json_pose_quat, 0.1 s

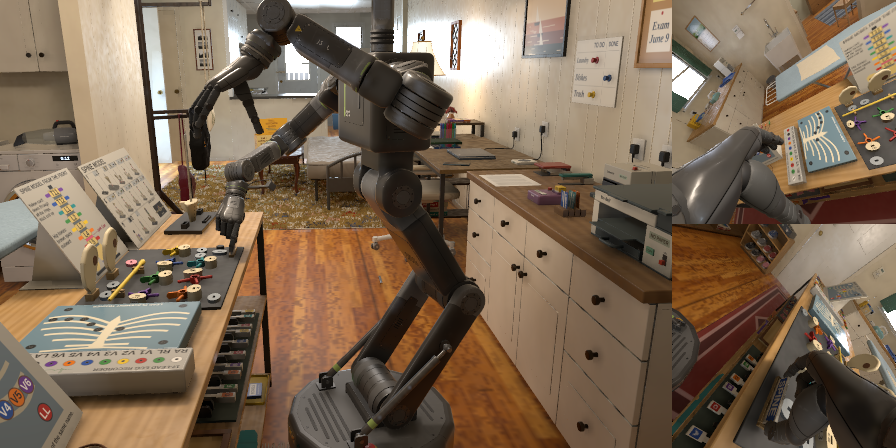R 372 -149 799, 16 -5 -99, 27 96 0, 43, tips 15 8 125, 15 87 125, 6 44 65, -9 40 58, -21 40 53. L 424 356 1185, 0 1 -100, -100 0 0, 96, tips 15 12 123, 21 -106 124, 4 -106 125, -13 -107 122, -28 -104 102. Base. Camera 557 1439 1297, -29 -92 -27, -95 31 -2
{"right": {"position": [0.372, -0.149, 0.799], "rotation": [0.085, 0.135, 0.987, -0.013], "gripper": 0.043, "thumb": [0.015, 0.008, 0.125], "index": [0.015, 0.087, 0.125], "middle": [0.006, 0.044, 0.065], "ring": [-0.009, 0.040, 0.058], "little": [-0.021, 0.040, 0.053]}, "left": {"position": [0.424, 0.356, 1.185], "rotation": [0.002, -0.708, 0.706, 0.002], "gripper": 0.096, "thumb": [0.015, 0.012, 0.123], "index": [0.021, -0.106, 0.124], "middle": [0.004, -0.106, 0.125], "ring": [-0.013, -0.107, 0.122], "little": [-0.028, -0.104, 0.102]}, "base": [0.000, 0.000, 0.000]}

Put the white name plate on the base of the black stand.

{"right": {"position": [0.373, -0.152, 0.812], "gripper": 0.028, "thumb": [0.016, 0.027, 0.123], "index": [0.016, 0.069, 0.124], "middle": [0.006, 0.044, 0.064], "ring": [-0.010, 0.041, 0.057], "little": [-0.021, 0.041, 0.052]}}
